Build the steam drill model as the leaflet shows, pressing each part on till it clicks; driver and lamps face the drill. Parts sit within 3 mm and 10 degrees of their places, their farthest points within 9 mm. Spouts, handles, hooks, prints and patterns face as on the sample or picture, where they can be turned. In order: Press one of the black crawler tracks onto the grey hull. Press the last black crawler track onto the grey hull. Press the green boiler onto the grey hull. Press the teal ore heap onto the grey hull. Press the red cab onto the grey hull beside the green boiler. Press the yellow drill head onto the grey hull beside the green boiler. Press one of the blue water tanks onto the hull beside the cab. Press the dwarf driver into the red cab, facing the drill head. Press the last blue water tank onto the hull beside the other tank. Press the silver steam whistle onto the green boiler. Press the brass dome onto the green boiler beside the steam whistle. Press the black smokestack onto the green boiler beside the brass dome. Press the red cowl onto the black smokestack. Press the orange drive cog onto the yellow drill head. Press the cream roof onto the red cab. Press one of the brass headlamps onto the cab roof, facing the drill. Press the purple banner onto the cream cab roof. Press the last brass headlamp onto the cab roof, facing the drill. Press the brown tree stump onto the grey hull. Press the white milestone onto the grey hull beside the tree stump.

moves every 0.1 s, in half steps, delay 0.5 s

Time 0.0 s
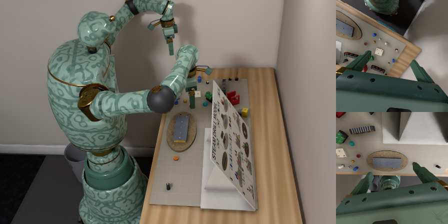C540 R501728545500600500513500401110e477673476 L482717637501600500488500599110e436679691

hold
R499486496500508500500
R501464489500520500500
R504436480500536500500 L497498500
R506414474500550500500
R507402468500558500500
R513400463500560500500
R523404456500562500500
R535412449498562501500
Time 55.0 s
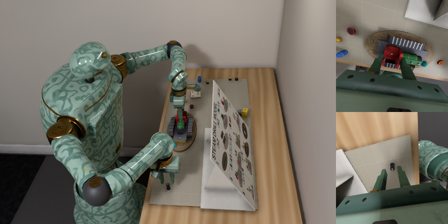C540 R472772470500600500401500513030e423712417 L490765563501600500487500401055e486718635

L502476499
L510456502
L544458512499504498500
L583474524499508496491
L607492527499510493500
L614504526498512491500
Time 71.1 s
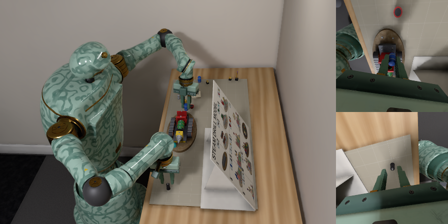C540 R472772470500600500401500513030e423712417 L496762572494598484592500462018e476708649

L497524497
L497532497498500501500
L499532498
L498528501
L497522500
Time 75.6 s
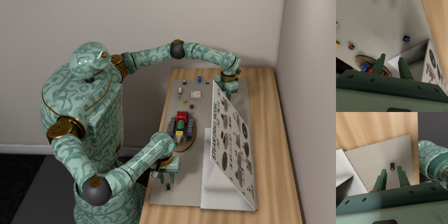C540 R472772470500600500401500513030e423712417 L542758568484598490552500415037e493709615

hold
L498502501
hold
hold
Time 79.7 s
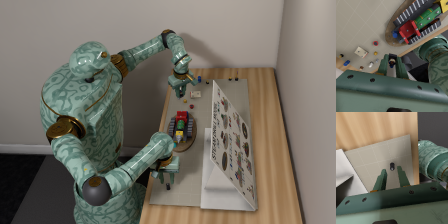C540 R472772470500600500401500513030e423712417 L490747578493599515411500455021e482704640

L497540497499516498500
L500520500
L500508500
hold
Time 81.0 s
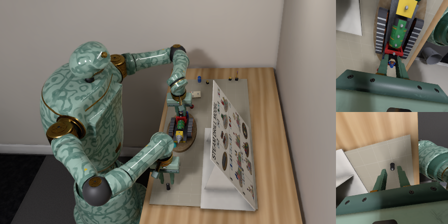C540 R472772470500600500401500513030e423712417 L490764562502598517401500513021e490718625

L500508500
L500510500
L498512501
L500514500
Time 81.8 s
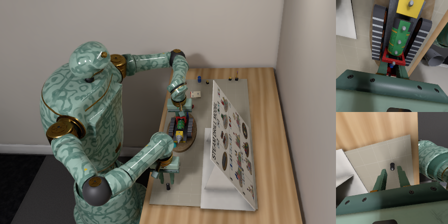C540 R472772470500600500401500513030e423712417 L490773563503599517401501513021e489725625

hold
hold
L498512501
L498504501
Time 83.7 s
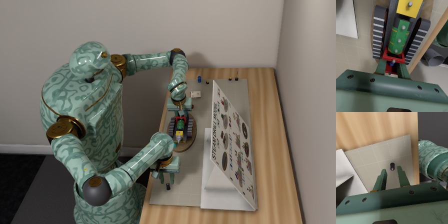C540 R472772470500600500401500513030e423712417 L490770563504599516401502513027e489724626

L532510612494456500500
L532514612496454498500
L531514610496454498500
L531514610496456498500
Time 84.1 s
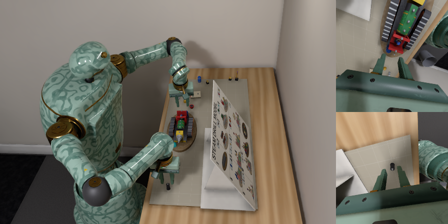C540 R472772470500600500401500513030e423712417 L494756574501599514400501496035e486713634

L534514610497456497500
L534514610497456497500
L534514610496456495500
L534516610496456495500
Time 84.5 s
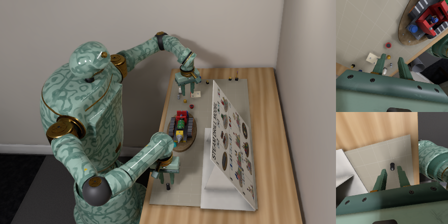C540 R472772470500600500401500513030e422712417 L501758598497600509407500463035e471714654

L533516609498456494500
L531518605498456494500
L531520597499458496500
L524526574499468496500
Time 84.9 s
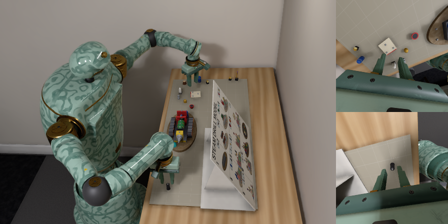C540 R472772470500600500401500513030e422712417 L508761621496600504424499435035e457714665

L515528548500480497500
L507522523500490497500
L502516506
L502508499502500499500
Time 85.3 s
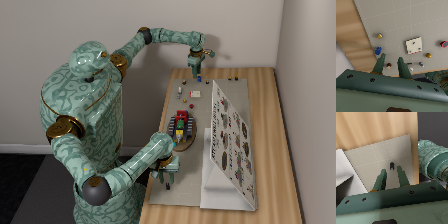C540 R472772470500600500401500513030e422712417 L514765642498600501446499416035e449713669

L500502497
hold
hold
hold
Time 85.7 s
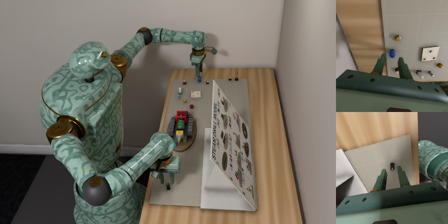C540 R472772470500600500401500513030e423712417 L518770654500600499462499408035e448713670

L499518498
L496536498
L496540498
L499530498
L499520498
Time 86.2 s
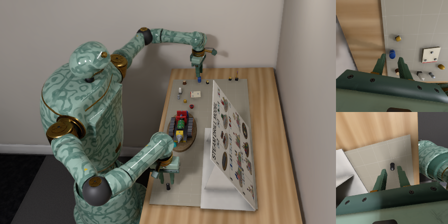C540 R472772470500600500401500513030e423712417 L518771654500600500462500408035e448713670

L498512501500500500465
L498504501
hold
hold
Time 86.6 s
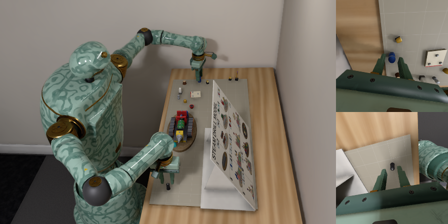C540 R472772470500600500401500513030e423712417 L518778653500600500461500408035e448714669

hold
hold
hold
hold
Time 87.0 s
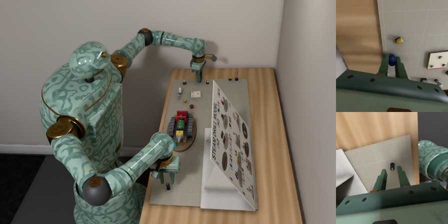C540 R472772470500600500401500513030e423712417 L518780653500600500461500408018e448714669

L499496498
L495482491500504500500
L491466477500510500500
L480462449500524500500
L469468421500536500500
L462474403500544500500
L460480398498546501500
L460482395498548501500
L460482395498548501500
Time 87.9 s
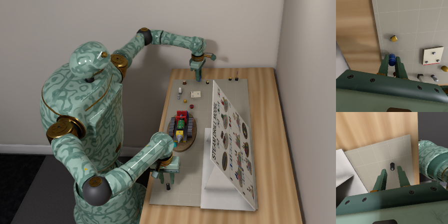C540 R472772470500600500401500513030e423712417 L516776650500600500456500410018e447714670

L460482395498548501500
L459482393498546501500
L460482395498546501500e553506470
L459482396498548501500
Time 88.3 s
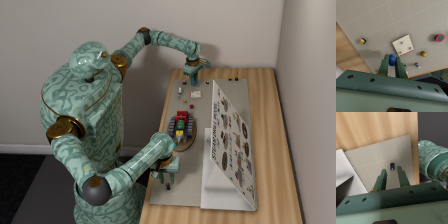C540 R472772470500600500401500513030e423712417 L510771632501600501433501426018e448713670

L459484396498548501500
L459488396498546501500
L462498401498544501500
L466510411498542501500
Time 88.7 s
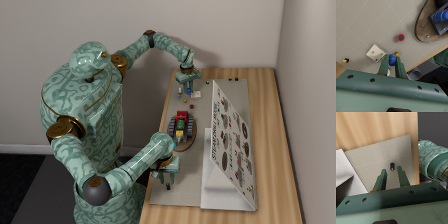C540 R472772470500600500401500513030e423712417 L500767607501600500410501457018e455716666

L475524437498532501500
L484534466498522501500
L492530488
L497518497
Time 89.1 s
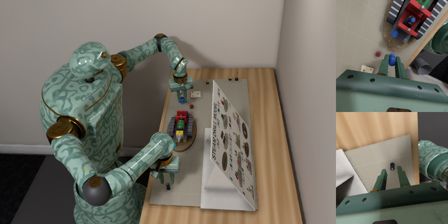C540 R472772470500600500401500513030e423712417 L491764585501600500400501491018e469717655

hold
hold
hold
hold
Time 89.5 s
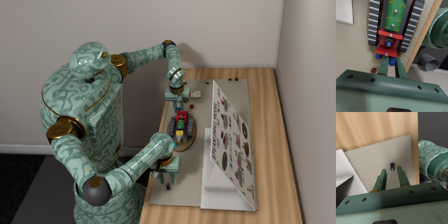C540 R472772470500600500401500513030e423712417 L487770573499600500401499513018e479722645

hold
L500504503500500497500
L500506506
L498508504
L498510501
L498510501
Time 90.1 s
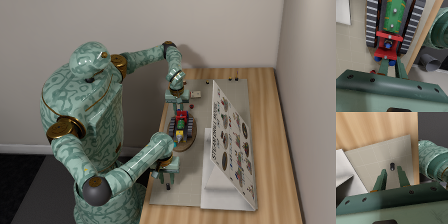C540 R472772470500600500401500513030e423712417 L487771573499600500401499513018e479723644

L500508500
L500510500
L500514500
L500520500
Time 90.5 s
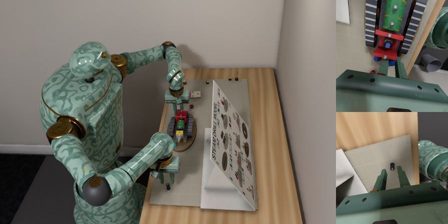C540 R472772470500600500401500513030e423712417 L487772574501600500401501513018e478724645

L500524500
L500526500
hold
hold
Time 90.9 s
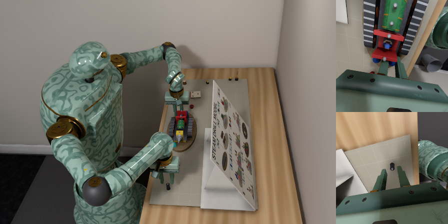C540 R472772470500600500401500513030e423712417 L487774574501600500401501513018e478725645

hold
L498512501
L498504501
L500502500
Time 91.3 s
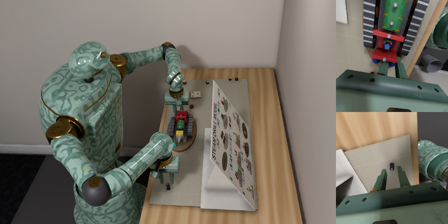C540 R472772470500600500401500513030e423712417 L487775573501600500401501512018e478726645

L500502500500500500510
L500502500500500500508
hold
L498498501
hold
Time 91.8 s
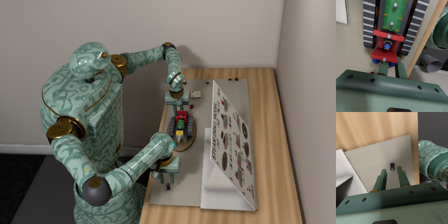C540 R472772470500600500401500513030e423712417 L487775573501600500401501512018e478725645

hold
L500494500
L500476500
L500458506500498500500
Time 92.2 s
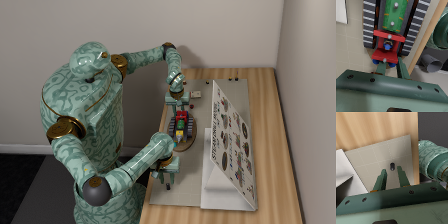C540 R473772470500600500401500513030e423712417 L487775573501600500401501512026e478726645

L499448530500488500500
L500450558500474500500
L499472585501460502500
L500496602501450502500
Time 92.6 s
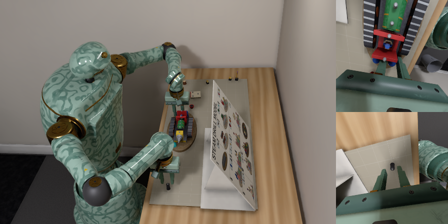C540 R472772470500600500401500513030e423712417 L487774574501600500401501512026e478725645

L500512608501446502500
L499518606501446502500
L499522601501448502500
L500526592502452499500
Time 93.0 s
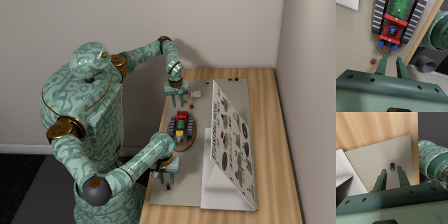C540 R472772470500600500401500513030e423712417 L487765580501600499400501503026e474719651

L500528568502464499500
L498526541500478500500
L500522518500490500500
L500514506
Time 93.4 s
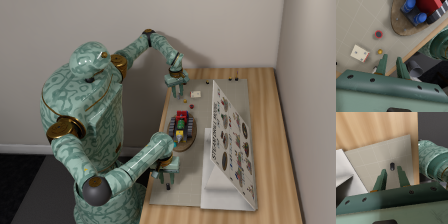C540 R472772470500600500401500513030e423712417 L487766602500600500406500465026e454715666

L500506500
L499502498
hold
hold
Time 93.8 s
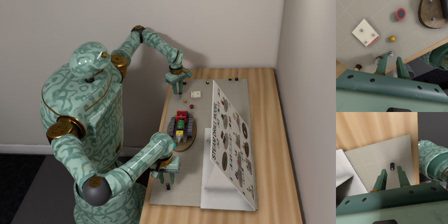C540 R472772470500600500401500513030e422712417 L487772618500600499420499440026e440711672

hold
L500512500
L499526498
L499526498
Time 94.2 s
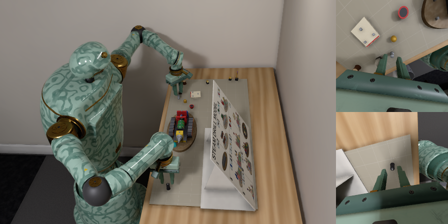C540 R472772470500600500401500513030e423712417 L487774618500600499420500439026e440711672

L497520500
L500512500
L500508500500500500474
hold
hold
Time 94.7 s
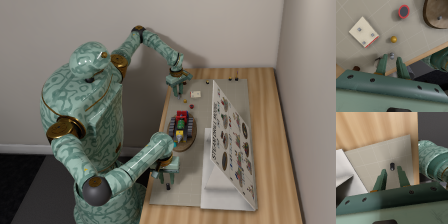C540 R472772470500600500401500513030e423712417 L487777618500600499420500439026e441711672

hold
hold
hold
hold
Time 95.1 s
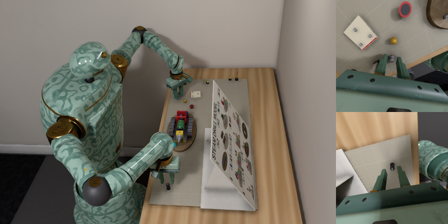C540 R472772470500600500401500513030e423712417 L487780617500600500420500439026e441712672

hold
L499496498
L499476493500502500500
L500454482500508500500
L502444451500520500500
L502444419500530500500
L502448398500536500500e597520451
L503456390500538500500e607514438
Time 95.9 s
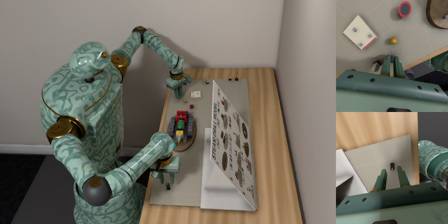C540 R472772470500600500401500513030e423712417 L487779617500600500420500440010e441712672

L503460387500538500500
L503462387498538501500
L503462387498538501500
L500466387498538501500
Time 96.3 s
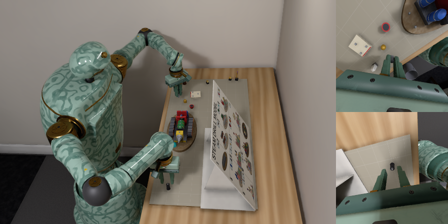C540 R472772470500600500401500513030e423712417 L488768605500600500411500454010e449714669

L500476387499536498500
L501488394499534498500
L502510422497526500500
L501528455497518500500
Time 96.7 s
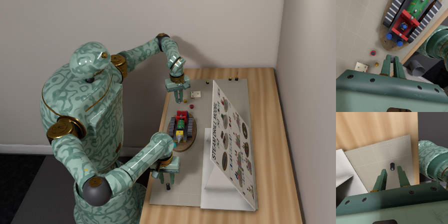C540 R472772470500600500401500513030e423712417 L489759580500600500402500481010e472716653

L500528482
L499518496
L498508501
L498502501500502500500
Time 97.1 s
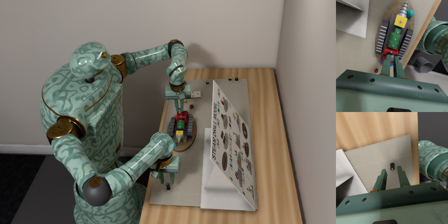C540 R472772470500600500401500513030e423712417 L489755557500600501400500507010e488714630

hold
L500500500500500500500
hold
hold
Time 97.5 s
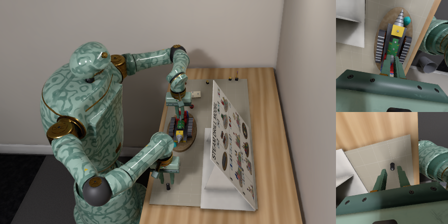C540 R472772470500600500401500513030e423712417 L489760553500600500401500512010e490719624

L500504503
L498508504500500497500
L498510501
L498508501
L498508501
L500510500
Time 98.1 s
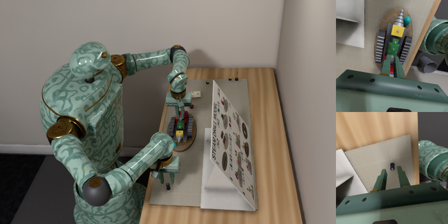C540 R472772470500600500401500513030e423712417 L489760553500600500401500513010e490719624

L500512500
L500514500
L500520500
L500526500
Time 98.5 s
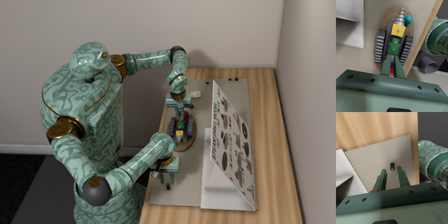C540 R472772470500600500401500513030e423712417 L489762553501600500401501513010e490720625

hold
hold
L500512503
L500504503
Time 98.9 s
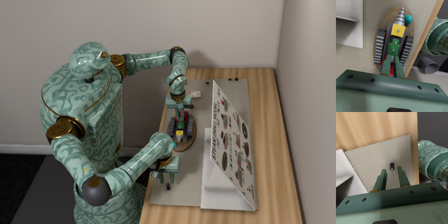C540 R472771470500600500401500513030e423712417 L489763553501600500401501513010e490721625

L500502500
L500500500500500500511
hold
hold
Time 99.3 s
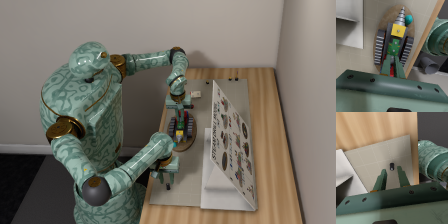C540 R472772470500600500401500513030e423712417 L489764553502600500401502513010e490722625

hold
L498494501
L500478503
L501464510500498500500
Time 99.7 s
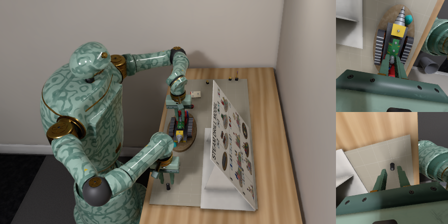C540 R472772470500600500401500513030e423712417 L489764553501600500401501513015e490722625

L504472541500490500500
L508490577501482502512
L511508599501476502500
L512520603500474500500
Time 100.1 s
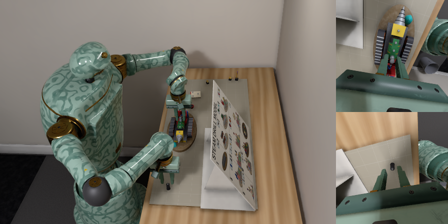C540 R472772470500600500401500513030e423712417 L489764553501600500401501513021e490721625

L510526602500472500500
L509526603501472502500
L510526604501472502500
L510530602503472500500
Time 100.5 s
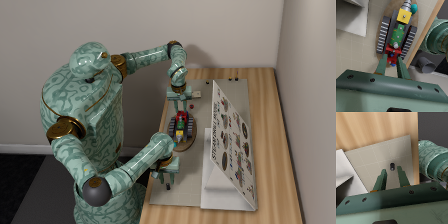C540 R472772470500600500401500513030e423712417 L491759565500600500400500504033e486717633

L510532594502474499500
L509532584500476500500
L507530560500482500500
L503528534502490499500
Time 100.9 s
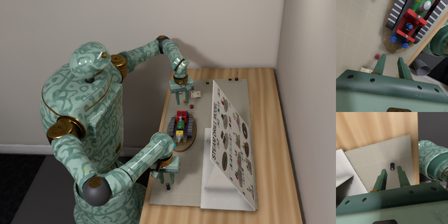C540 R472772470500600500401500513030e423712417 L493764587500600499401500483033e472719653

L502522514502496499500
L500516506500498500500
hold
hold
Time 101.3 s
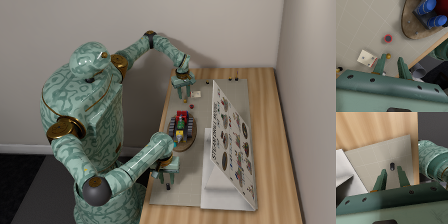C540 R472772470500600500401500513030e423712417 L495771606500600499406500465033e456717665

hold
hold
hold
L499514498
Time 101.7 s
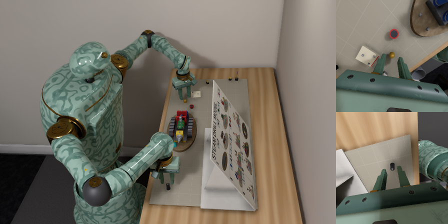C540 R472772470500600500401500513030e423712417 L496776609500600500408500462033e452716667

L499526498
L498526501
L498518501
L497512500
L499508498500500500467
L500504500
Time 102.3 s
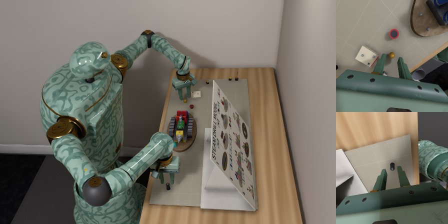C540 R472772470500600500401500513030e423712417 L496777609500600500408500462033e452717667

hold
hold
hold
hold
